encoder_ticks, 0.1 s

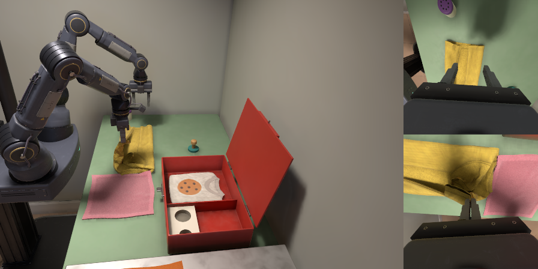R joints -23 36 15 107 -31 55 48, 380 -3 136, 0 0 -100, 17 -99 0, 2. L joints -25 28 -43 98 -1 56 77, 455 302 162, 0 0 -100, 100 0 0, 60. Torso joints 487. Base. Camera 493 -1103 815, 18 84 -51, 98 -16 7
1783,2463,2218,3262,1695,2670,2599,2,1764,2363,1555,3166,2037,2682,2919,60,487,0,0,2048

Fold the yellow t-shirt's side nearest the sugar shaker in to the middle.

1782,2464,2217,3261,1694,2669,2600,1,1764,2363,1555,3166,2037,2682,2919,60,487,0,0,2048
